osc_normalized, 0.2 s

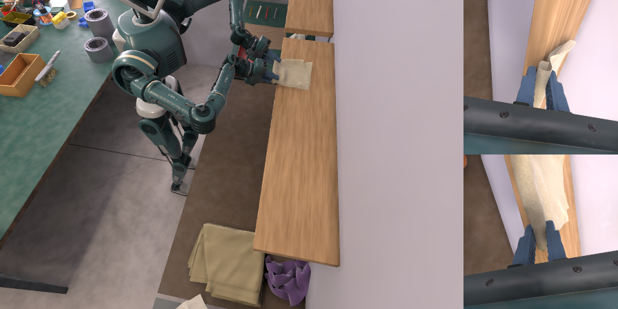R 560 -12 1161, 88 21 -43, 44 0 90, 16. L 560 108 1159, 89 -14 -43, 43 0 90, 15. Base. Camera 531 -892 1929, -9 52 -85, 98 18 0

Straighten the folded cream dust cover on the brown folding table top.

[-0.002, 0.001, 0.008, 0.000, 0.000, 0.000, 0.78, 0.006, -0.001, 0.010, 0.000, 0.000, 0.000, 0.78, 0.000, 0.000, 0.000]
